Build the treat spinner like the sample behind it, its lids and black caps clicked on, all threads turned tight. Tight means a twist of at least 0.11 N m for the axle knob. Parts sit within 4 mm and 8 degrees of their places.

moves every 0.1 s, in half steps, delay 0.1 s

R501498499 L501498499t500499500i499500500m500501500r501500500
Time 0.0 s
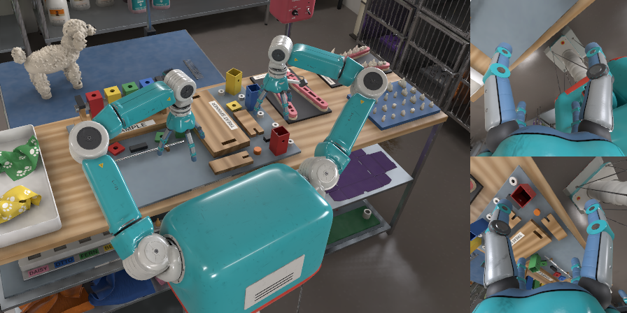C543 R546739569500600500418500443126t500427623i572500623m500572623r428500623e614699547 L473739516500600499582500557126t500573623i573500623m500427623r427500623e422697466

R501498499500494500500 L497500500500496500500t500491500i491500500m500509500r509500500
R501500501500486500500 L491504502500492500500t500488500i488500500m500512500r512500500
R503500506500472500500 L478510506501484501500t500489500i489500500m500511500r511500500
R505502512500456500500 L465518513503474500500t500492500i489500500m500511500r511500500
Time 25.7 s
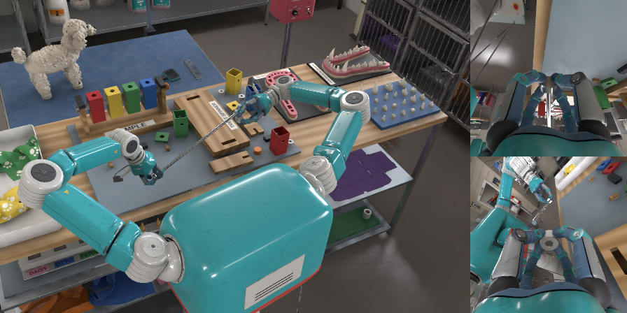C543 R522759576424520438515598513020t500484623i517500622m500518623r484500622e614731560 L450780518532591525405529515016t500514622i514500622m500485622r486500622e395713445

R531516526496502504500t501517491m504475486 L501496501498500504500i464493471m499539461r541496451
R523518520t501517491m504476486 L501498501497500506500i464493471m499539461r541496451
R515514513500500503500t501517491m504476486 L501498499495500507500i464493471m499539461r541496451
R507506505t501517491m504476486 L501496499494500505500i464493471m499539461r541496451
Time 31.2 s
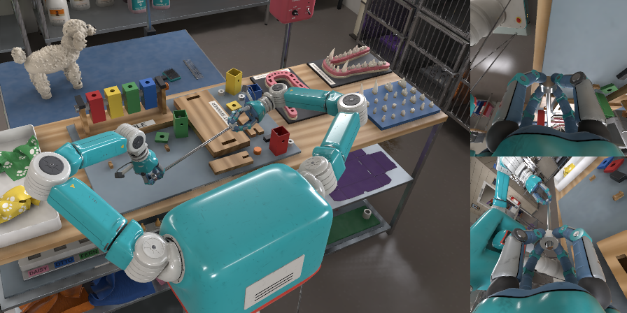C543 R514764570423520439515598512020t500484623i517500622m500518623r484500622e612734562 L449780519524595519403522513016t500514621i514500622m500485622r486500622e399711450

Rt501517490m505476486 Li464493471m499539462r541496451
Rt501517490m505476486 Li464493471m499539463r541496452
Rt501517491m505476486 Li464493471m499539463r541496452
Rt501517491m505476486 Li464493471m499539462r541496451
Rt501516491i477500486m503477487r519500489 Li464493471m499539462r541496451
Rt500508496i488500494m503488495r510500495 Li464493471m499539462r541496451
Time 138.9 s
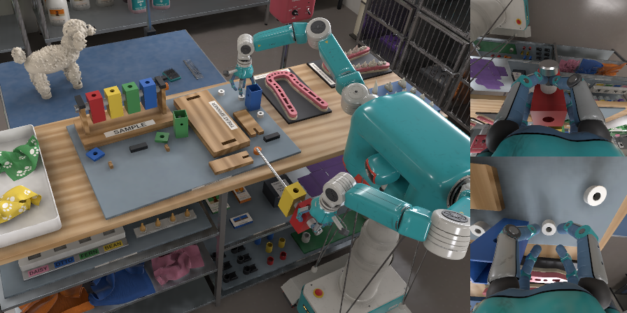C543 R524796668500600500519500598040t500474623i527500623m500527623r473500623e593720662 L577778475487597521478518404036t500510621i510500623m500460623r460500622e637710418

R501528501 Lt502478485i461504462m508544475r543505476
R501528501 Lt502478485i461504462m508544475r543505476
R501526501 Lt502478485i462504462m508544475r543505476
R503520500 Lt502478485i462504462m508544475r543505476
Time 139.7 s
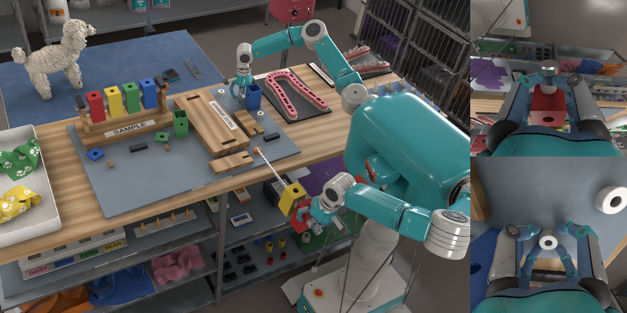C543 R524805668500600500519500598040t500474623i527500623m500527623r473500623e591722662 L577778475487597521478518404036t500510621i510500623m500460623r460500622e637710418

Lt502478485i462504462m508544475r543505476
Lt502478485i462504462m508544475r543505476
Lt502478485i462504462m508544476r543505476
Lt502478485i462504462m508544476r543505476
Lt502478485i462504462m508544476r543505476
Lt502478485i462504462m508544476r543505476
Lt502478485i462504462m508544476r543505476
Lt502478485i462504462m508544476r543505476
Lt502478485i462504462m508544476r543505476
Lt502478485i462504462m508544476r543505476
Lt502478485i462504462m508544476r543505476
Lt502478485i462504462m508544476r543505476
Lt502478485i462504462m508544476r543506476
Lt502478485i462504463m508543476r543506476
Lt502478485i462504463m508543476r543506476
Lt502478485i462504463m508543476r543506476
Rt500501500i498500500m500499500 Lt502478485i462504463m508543476r543506476
Rt500506500i494500500m500495500r504500500 Lt502478485i462504463m508543476r543506476
Lt502478485i462504463m508543476r543506476
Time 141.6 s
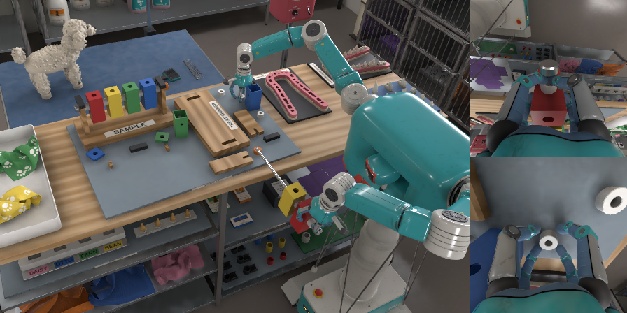C543 R524805668500600500519500598037t500475623i525500624m500526623r474500623e591722662 L577778475487597521478518404036t500510621i510500623m500460623r460500622e637710418

Rt500506500i494500500m500495500r504500500 Lt502478485i462504463m508543476r543506476
Rt500506500i494500500m500495500r505500500 Lt502478485i462504463m508543476r543506476
Rt500506500i494500500m500495500 Lt502478485i462504463m508543476r543506476
Rt500506500i494500500m500495500r505500500 Lt502478485i462504463m508543476r543506476
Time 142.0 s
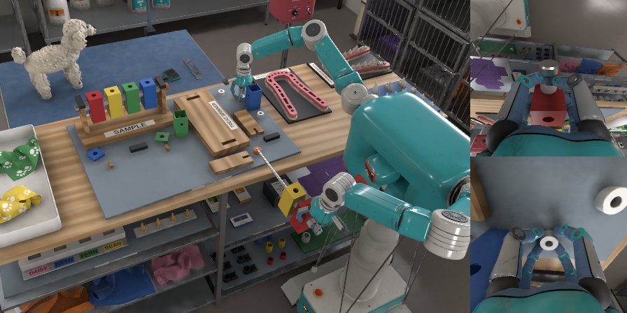C543 R524805668500600500519500598024t500483624i518500624m500520623r479500623e591722662 L577778475487597521478518404036t500510621i510500623m500460623r460500622e637710418

Rt500501499i498500499m500499499r505500500 Lt502478485i462504463m508543476r543506476
Rt500502499i497500499m500498499r501500500 Lt502478485i462504463m508543476r543506476
Rt500509496i487500494m500488495r509500496 L501494501t502478485i462505463m508543476r543506476
Rt500516492i479500488m500479490r518500490 Lt502478485i462505463m508543476r543506476
Rt500516491i477500486m500477488r521500488 Lt502478485i462505463m508543476r543506476
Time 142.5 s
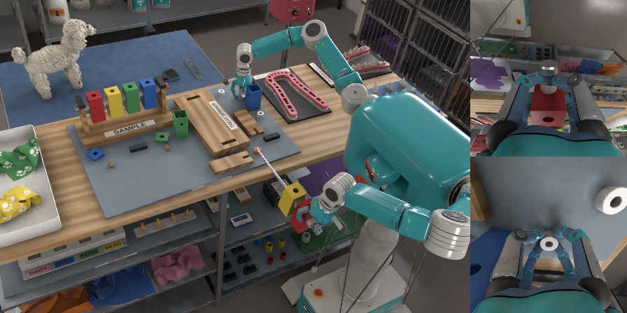C543 R524805668500600500519500598023t500484624i517500624m500520623r481500623e591722662 L577778476487597521478518404036t500510621i510500623m500460623r460500622e637710418

Ri478500487r520500489 Lt502478485i462505463m508543476r543506476
R501492501t500515492 Lt502478485i462505463m508543476r543506476
R501486501 Lt502478485i462505463m508543476r543505476
R503468500 Lt502478485i462505463m508543476r543505476
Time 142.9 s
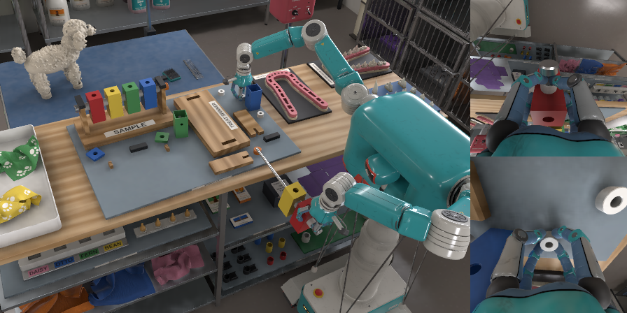C543 R524804668500600500519500598020t500485623i516500623m500519623r482500622e591722662 L577778476487597521478518404036t500510621i510500623m500460623r460500622e637710418

R503446500t500512494i482500491m500482491r516500492 Lt502478485i462505463m508543476r543505476
R501420501e524496508 Lt502478485i462505463m508543476r543505476
R501398501 Lt502478485i462505463m508543476r543505476
R502386496499502499500 Lt502478485i462505463m508543476r543505476
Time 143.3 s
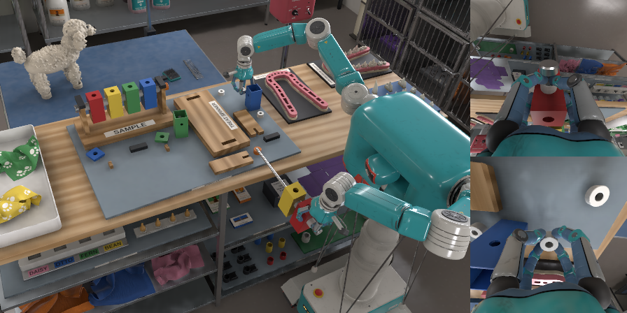C543 R524791668500600500519500598021t500485623i516500623m500519623r482500622e596720663 L577778476487597521478518404036t500510621i510500623m500460623r460500622e637710418

R502384490497504497500 Lt502478485i462505463m508543476r543505476
R501398469490508492500t500514492i479500488m500479489r518500490 Lt502478485i462505463m508543476r543505476
R501420442482516486500t500516492i477500487m500477488r520500489 Lt502478485i462505463m508543476r543505476
R500444411474522480500t500517490i475500485m500475486r522500487 Lt502478485i462505463m508543476r543505476
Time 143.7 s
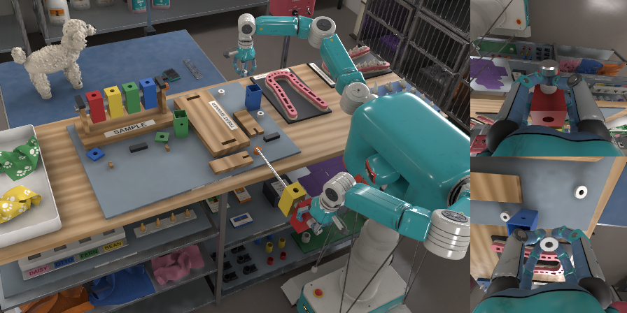C543 R524768663503600495524504597020t500485623i516500623m500519623r482500622e594719662 L577778476487597521478518404036t500510621i510500623m500460623r460500622e637710418

R501462385467528473500t500513494i482500490m500482491r516500492 Lt502478485i462505463m508543476r543505476
R502474371465534467500 Lt502478485i462505463m508543476r543505476
R502480366465534464500 Lt502478485i462505463m508543476r543505476
R501484364467532460500t500514492i481500489m500481490r517500491 Lt502478485i462505463m508543476r543505476
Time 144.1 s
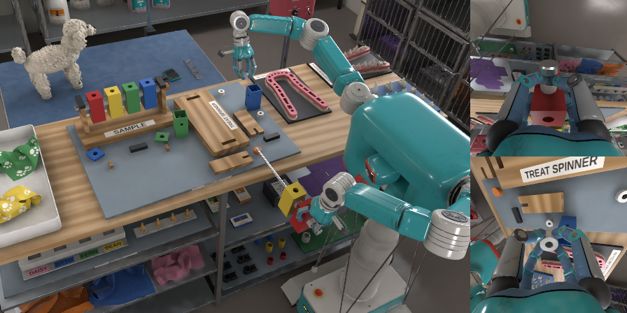C543 R524760637520593469547519586021t500485623i516500623m500519623r482500622e585720658 L577778476487597521478518404036t500510621i510500623m500460623r460500622e637710418

R501486364467530457500 Lt502478485i462505463m508543477r543505476
R502492366468530456500t500515492i478500488m500478489r519500490 Lt502478485i462505463m508543477r543505476
R504498367471528453500t500517491i476500486m500476487r521500488 Lt502478485i462505463m508543477r543505476
R502502366473524452500t500517490i475500485m500475486r522500487e458510468 Lt502478485i462505463m508543477r543505476
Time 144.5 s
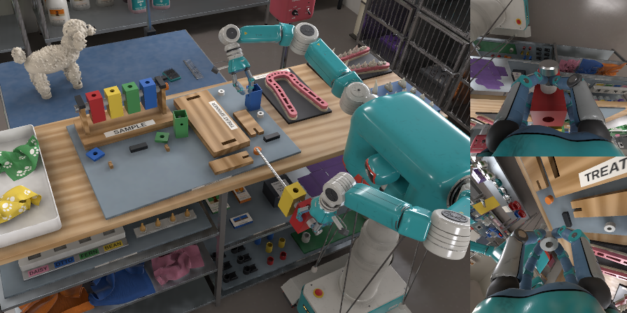C543 R525758606537573442571518568020t500485623i516500623m500519623r482500622e575724652 L577778476487597521478518404036t500510621i510500623m500460623r460500622e637710418

R501506364473522449500e454514464 Lt502478485i462505463m508543477r543505476
R502508366474520451500 Lt502478485i462505463m508543477r543505476
R505512369476518449500 Lt502478485i462505463m508543477r543505476
R507510380478514455500 Lt502478485i462505463m508543477r543505476
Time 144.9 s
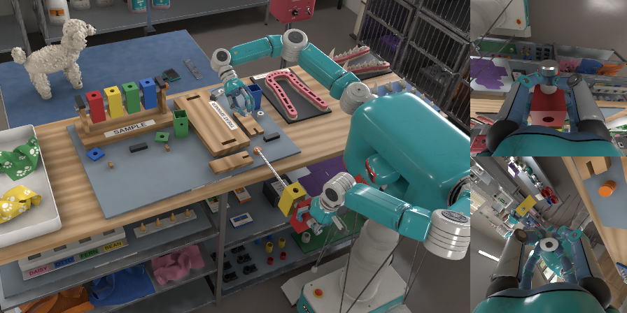C543 R526759576549543424584499554020t500485623i516500623m500519623r482500622e565728644 L577778476487597521478518404036t500510621i510500623m500460623r460500622e637710418

R508508398482508462500 Lt502478485i462505463m508543477r543505476
R509506427487506474500 Lt502478485i462505463m508543477r543505476
R509504459494504487500t500512494i482500491m500482491r515500493 Lt502478485i462505463m508543477r543505476
R508498482 Lt502478485i462505463m509543477r543505476
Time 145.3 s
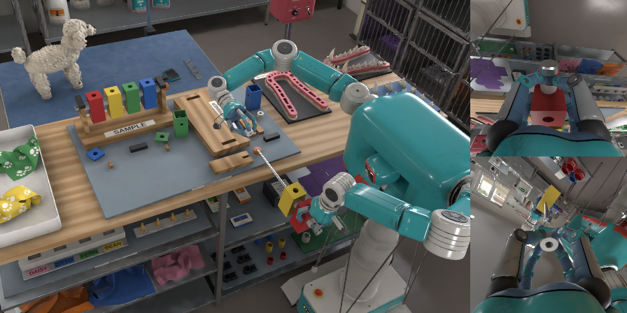C543 R527761557553522418585484550020t500485623i516500623m500519623r482500622e559733639 L577778475487597521478518404036t500510621i510500623m500460623r460500622e637710418

R506496495500500500500i482500490 Lt502478485i462505463m509543477r543505476
R503498500r516500492 Lt502478485i462506463m509543477r543505476
Lt502478485i462506463m509543477r543505476
Lt502478485i462506463m509543477r543505476
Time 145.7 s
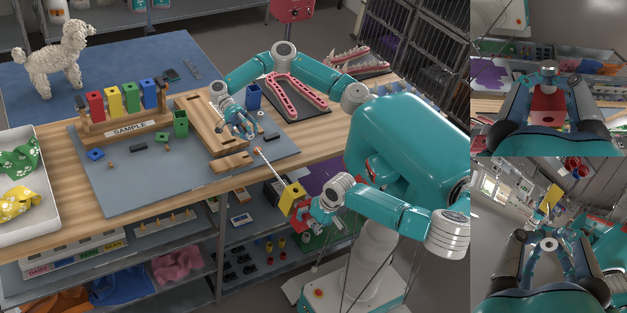C543 R528761554553520417585483550021t500485623i516500623m500519623r482500622e559734638 L577778476487597521478518404036t500510621i510500623m500460623r460500622e637710418

Lt502478485i462506463m509543477r543505476
R501496501 Lt502478485i462506463m509543477r543505476
Lt502478485i462506463m509543477r543505476
Lt502478485i462506463m509543477r543505476
Lt502478485i462506463m509543477r543505476
Lt502478485i462506463m509543477r543505476
Lt502478485i462506463m509543477r543505476
Lt502478485i462506463m509543477r543505476
Lt502478485i462506463m509543477r543505476
Lt502478485i462506463m509543477r543505476
Lt502478485i462506463m509543477r543505476
Lt502478485i462506463m509543477r543505476
Lt502478485i462506463m509543477r543505476
Lt502478485i462506463m509543477r543505476
Lt502478485i462506463m509543477r543505476
Lt502478485i462506463m509543477r543505476
Lt502478485i462506463m509543477r543505476
Lt502478485i462506463m509543477r543505476
Lt502478485i462506463m509543477r543505476
Lt502478485i462506463m509543477r543505476
Lt502478485i462506463m509543477r543505476
Lt502478485i462506463m509543477r543505476
Lt502478485i462506463m509543477r543505476
Lt502478485i462506463m509543477r543505476
Lt502478485i462506463m509543477r543505476
Lt502478485i462506463m509542477r543505476
Lt502478485i462506463m509542477r543505476
Lt502478485i462506463m509542477r543505476
Lt502478484i462506463m509542477r543505476
Lt502478484i462507463m509542477r543505476
Lt502478484i462507463m509542477r543505476
Lt502478484i462507463m509542477r543505476
Lt502478484i462507463m509542477r543505476
Lt502478484i462507463m509542477r543505476
Lt502478484i462507463m509542477r543505476
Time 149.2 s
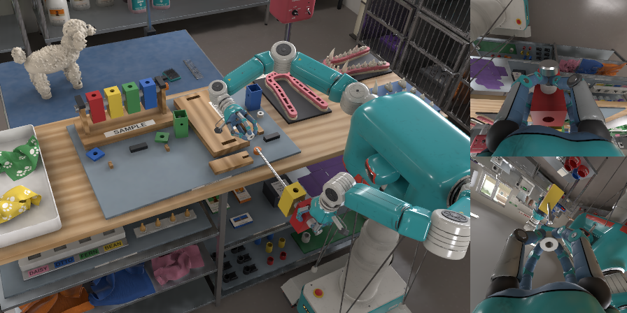C543 R528761555553520417585483550021t500485623i516500623m500519623r482500622e559734638 L577778476487597521478518404036t500510621i510500623m500460622r460500622e637710418

Lt502478484i462507463m509542477r543505476
Lt502478484i462507463m509542477r543505476
Lt502478484i462507463m509542477r543505476
Lt502478484i462507463m509542477r543505476
Lt502478484i462507463m509542477r543505476
Lt502478484i462507463m509542477r543505476
Lt502478484i462507463m509542477r543505476
Lt502478484i462507463m509542477r543505476
Lt502478485i462507464m509542478r543505477
Lt502478485i462507464m509542478r543505477
Lt502478484i462507463m509542477r543505476
Lt502478484i462507463m509542477r543505476
Lt502478484i462507463m509542477r543505476
Lt502478485i462507464m509542478r543505477
Lt502478485i462507464m509542478r543505477
Lt502478485i462507464m509542478r543505477
Lt502478484i462507463m509542477r543505476
Rm501481491 Lt502478484i462507463m509542477r543505476
Rm501481491 Lt502478485i462507464m509542478r543505477
Rm501481491 Lt502478485i462507464m509542478r543505477
Rm501481491 Lt502478485i462507464m509542478r543505477
Rm501481491 Lt502478485i462507464m509542478r543505477
Rm501481491 Lt502478485i462507464m509542478r543505477
Rm501481491 Lt502478485i462507464m509542478r543505477
Rm501481491 Lt502478485i462507464m509542478r543505477
Rm501481490 Lt502478485i462507464m509542478r543505477
Rm501481490 Lt502478485i462507464m509542478r543505477
Rm501481491 Lt502478485i462508464m509542478r543505477
Rm501481491 Lt502478485i462508464m509542478r543505477
Rm501481491 Lt502478485i462508464m509542478r543505477
Rm501481491 Lt502478485i462508464m509542478r543504477
Ri482501490m501481490r516501492 Lt502478485i462508464m509542478r543504477
Ri482501490m501481490r516501492 Lt502478485i462508464m509542478r543504477
Ri482501490m501481490r516501492 Lt502478485i462508464m509542478r543504477
Rm501481491r516501492 Lt502478485i462508464m509542478r543504477
Rm501481491r516501492 Lt502478485i462508464m509542478r543504477
Rm501481491r516501492 Lt502478485i462508464m509542478r543504477
Ri482501490m501481490r516501492 Lt502478485i462508464m509542478r543504477
Ri482501490m501481490r516501492 Lt502478485i462508464m509542478r543504477
Ri482501490m502481490r516501492 Lt502478485i462508464m509542478r543504477
R503498500m502481491r516501492 Lt502478485i462508464m509542478r543504477
R504500496m502481491r516501492 Lt502478485i462508464m509542478r543504477
R506502495m502481491r516501492 Lt502478485i462508464m509542478r543504477
R505502493499500499500i482501490m502481490 Lt502478485i462508464m509542478r543504477
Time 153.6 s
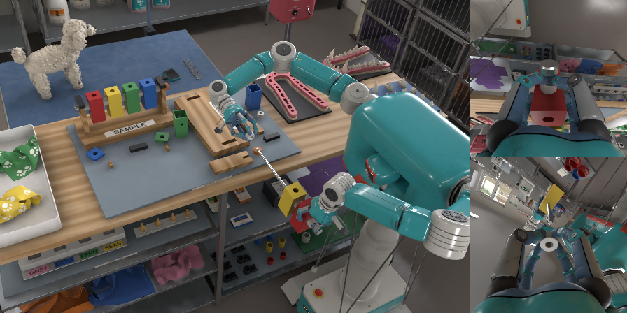C543 R528762554553520417585483550021t500485623i516500623m500519623r482500622e559734638 L577778476487597521478518404036t500510621i510500623m500460622r460500623e637710418

R506504492i482501490m502481490 Lt502478485i462508464m509542478r543504477
R506504492i482501490m502481490 Lt502478485i462508464m509542478r543504477
R506504492i482501490m502481490 Lt502478485i462508464m509542478r543504477
R506502492i482501490m502481490 Lt502478485i462508464m509542478r543504477
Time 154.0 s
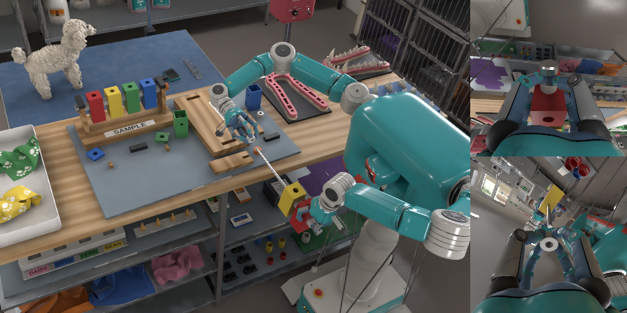C543 R529763552553519417585482550021t500485623i516500623m500519623r482500622e558735637 L577778476487597521478518404036t500510621i510500623m500460622r460500623e637710418

R506502492i482501490m502481490 Lt502478485i462508464m509542478r543504477
R506504492497500500500i482501490m502481490 Lt502478485i462508464m509542478r543504477
R505504493i482501490m502481490 Lt502478485i462508464m509542478r543504477
R505502493i482501490m502481490 Lt502478485i462508464m509542478r543504477
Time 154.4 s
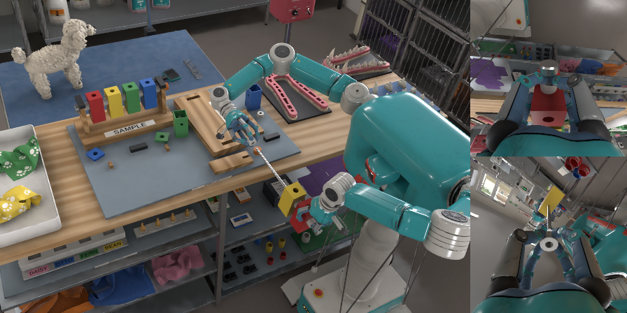C543 R529765550553518417585483550021t500485623i516500623m500519623r482500622e558736637 L577778476487597521478518404036t500510621i510500623m500460622r460500623e637710418

R506502492i482501490m502481490 Lt502478484i462508464m509542478r543504476
R508502490i482501490m502481490 Lt502478484i462508464m509542478r543504476
R509502492i482501490m502481490 Lt502478485i462508464m509542478r542504477
R509500492i482501490m502481490 Lt502478485i462508464m509542478r542504477
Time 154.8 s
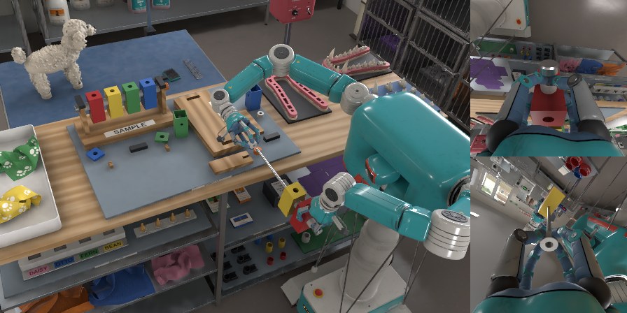C543 R530766548553518417585483550021t500485623i516500623m500519623r482500622e557736636 L577778476487597521478518404036t500510621i510500623m500460622r460500622e637710418

R510496493i482501490m502481490 Lt502478485i462508464m509542478r542504477
R510494493i482501490m502481490 Lt502478485i462508464m509542478r543504477
R509494495i482501490m502481490 Lt502478485i462508464m509542478r543504477
R510496493i482501490m502481490 Lt502478485i462508464m509542478r543504477
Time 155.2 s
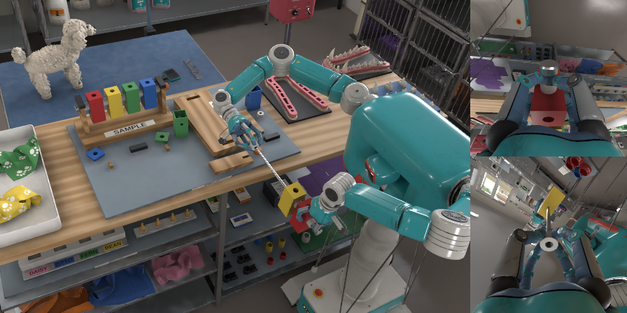C543 R532766546553518417585483550021t500485623i516500623m500519623r482500622e557736636 L577778476487597521478518404036t500510621i510500623m500460622r460500623e637710418

R510496493i482501490m502481490 Lt502478485i462508464m509542478r542504477
R510496493i482501490m502481490e500492497 Lt502478485i462508464m509542478r542504477
R509496492i482501490m502481490 Lt502478485i462508464m509542478r542504477
R509498492i482501490m502481490 Lt502478485i462508464m509542478r542504477
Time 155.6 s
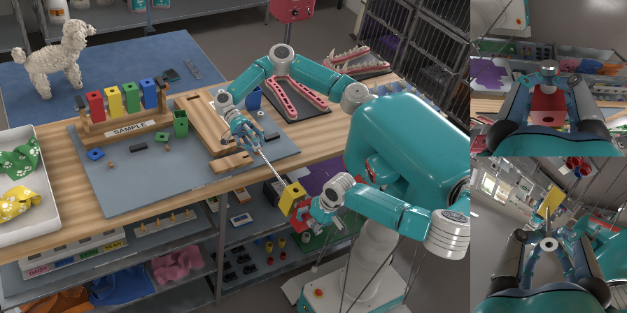C543 R534766545553518417585483550021t500485623i516500623m500519623r482500622e557735636 L577779476487597521478518404036t500510621i510500623m500460622r460500622e637711418

R507500493i482501490m502481490 Lt502478485i462508464m509542478r542504477
R509500492i482501490m502481490 Lt502478485i462508464m509542478r542504477
R508500490i482501490m502481490 Lt502478485i462508464m509542478r542504477
R508500490i482501490m502481490 Lt502478485i462508464m509542478r542504477
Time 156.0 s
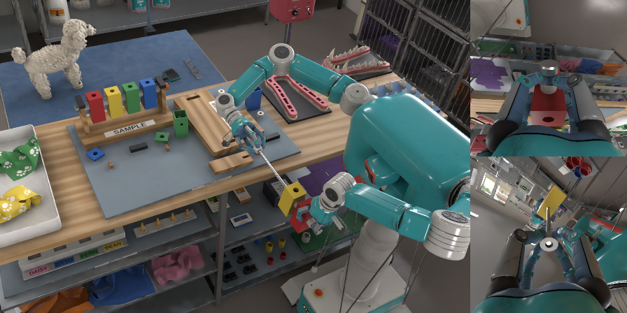C543 R535766543553518417585483550021t500485623i516500623m500519623r482500622e557735636 L577778476487597521478518404036t500510621i510500623m500460622r460500622e638711418

R506500492i482501490m502481490 Lt502478485i462508464m509542478r542504477
R506500492i482501490m502481490 Lt502478485i462508464m509542478r542504477
R506500492i482501490m502481490 Lt502478485i462508464m509542478r542504477
R507500493i482501490m502481490r516501491 Lt502478485i462508464m509542478r542504477
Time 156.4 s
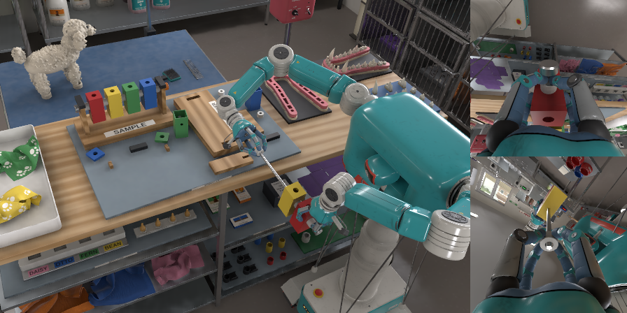C543 R536767540553518417585483550021t500485623i516500623m500519623r482500622e556735635 L577778476487597521478518404036t500510621i510500623m500460622r460500622e637711418

R506500495i482501490m502481490r516501491 Lt502478485i462508464m509542478r542504477
Ri482501490m502481490 Lt502478485i462508464m509542478r542504477
Ri482501490m502481490r516501492 Lt502478485i462508464m509542478r542504477
Ri482501490m502481490r516501492 Lt502478485i462508464m509542478r542504477
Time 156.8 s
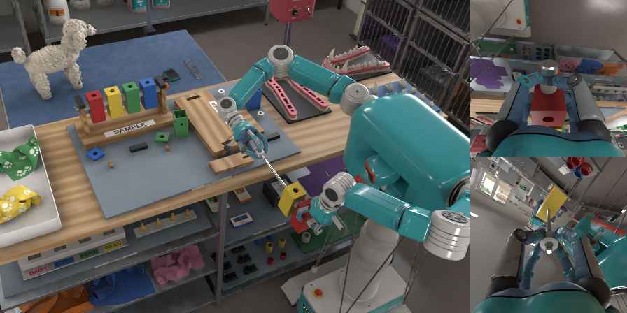C543 R537767539553518417585483550020t500485623i516500623m500519623r482500622e556736635 L577778476487597521478518404036t500510621i510500623m500460622r460500622e637711418

Ri482501490m502481490r516501492 Lt502478485i462508464m509542478r542504477
Ri482501490m502481490r516501492 Lt502478485i462508464m509542478r542504477
Ri482501490m502481490r516501492 Lt502478485i462508464m509542478r542504477
Ri482501490m502481490r516501492 Lt502478485i462508464m509542478r542504477
Ri482501490m502481490r516501492 Lt502478485i462508464m509542478r542504477
Ri482501490m502481490r516501492 Lt502478485i462508464m509542478r542504477
Ri482501490m502481490r516501492 Lt502478485i462508464m509542478r542504477
Ri482501490m502481490r516501492 Lt502478485i462508464m509542478r542504477
Ri482501490m502481490r516501492 Lt502478485i462508464m509542478r542504477
Ri482501490m502481490r516501492 Lt502478485i462508464m509542478r542504477
Ri482501490m502481490r516501492 Lt502478484i462508463m509542478r542504476
Ri482501490m502481490r516501492 Lt502478484i462508463m509542478r542504476
Ri482501490m502481490r516501492 Lt502478485i462508464m509542478r542504477
Ri482501490m502481490r516501492 Lt502478485i462508464m509542478r542504477
Ri482501490m502481490r516501492 Lt502478485i462508464m509542478r542504477
Rt500510495i485501492m502485492r513501494 Lt502478485i462508464m509542478r542504477
Rt500504499i494500498m501494498r505500498 Lt502478485i462508464m509542478r542504477
Rt500499500i501500500m500501500r499500500 Lt502478485i462508464m509542478r542504477
Rt500498500i502500500m500502500r498500500 Lt502478484i462508464m509542478r542504477
Rt500497500i503500500m500503500r497500500 Lt502478484i462508464m509542478r542504477
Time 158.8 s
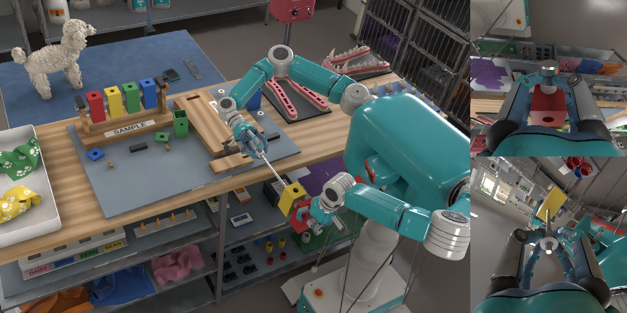C543 R537767539553518417585483550024t500483624i518500624m500521623r480500623e556736635 L577778476487597521478518404036t500510621i510500623m500460622r460500622e637711418

Rt500496500i504500500m500504500r496500500 Lt502478485i462508464m509542478r542504477
Rt500488499i511500499m500510499r489500500 Lt502478485i462508464m509542478r542504477
Rt500481499i519500499m500518499r481500500 Lt502478485i462508464m509542478r542504477
Rt500483499m500514500 Lt502478485i462508464m509542478r542504477
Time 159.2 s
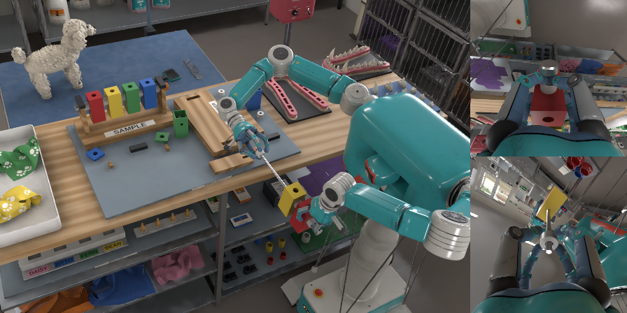C543 R537767539553518417585483550045t500471623i527500623m500529623r470500623e556736635 L577778476487597521478518404036t500510621i510500623m500460622r460500622e637711418

Rt500490500r491500500 Lt502478485i462508464m509542478r542504477
Lt502478484i462508463m509542478r542504477
Lt502478484i462508463m509542478r542504477
Ri501500500m500501500 Lt502478485i462508464m509542478r542504477
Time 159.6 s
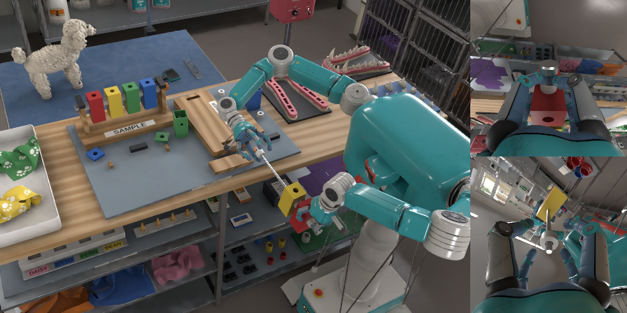C543 R537767539553518417585483550063t500462623i538500623m500538623r461500623e556736635 L577778476487597521478518404036t500510621i510500623m500460622r460500622e637711418

R500496506 Lt502478485i462508464m509542478r542504477
R495494513 Lt502478485i462508464m509542478r542504477
R489492524 Lt502478484i462508463m509542478r542504477
R483490532 Lt502478484i462508463m509542478r542504477
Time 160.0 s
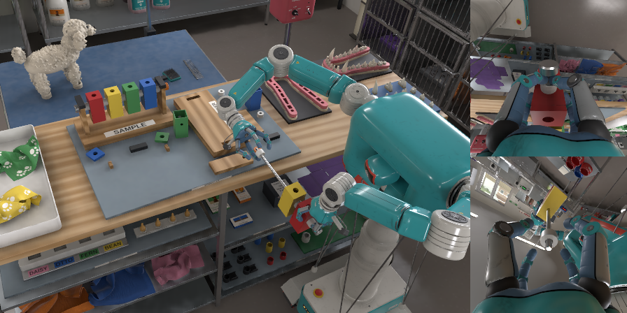C543 R536767541553518417585483550064t500461623i538500623m500538623r461500623e556736635 L577778476487597521478518404036t500510621i510500623m500460622r460500622e637711418

R481490536 Lt502478484i462508463m509542478r542504477
R480490534 Lt502478485i462508464m509542478r542504477
R486492526 Lt502478485i462508464m509542478r542504477
R492494515 Lt502478484i462508463m509542478r542504477
